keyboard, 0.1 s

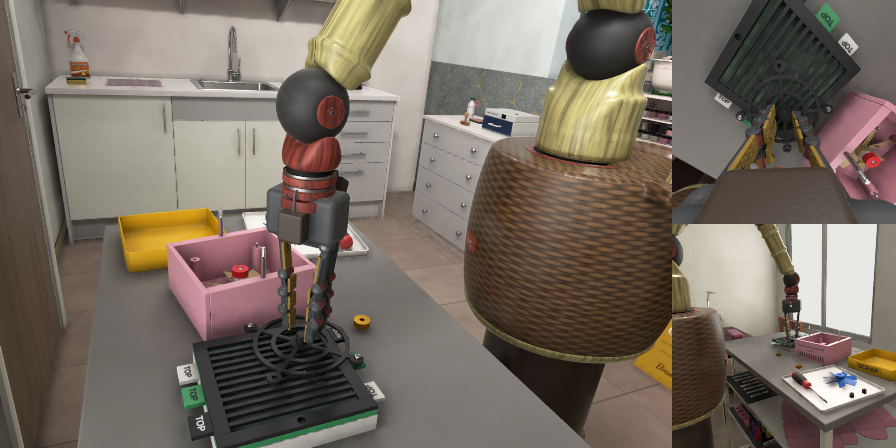R -20 356 542, 0 100 0, -92 0 40, 27. Camera 434, 3 37 93, 100 -7 0

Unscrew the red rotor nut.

> r17 e10 z7
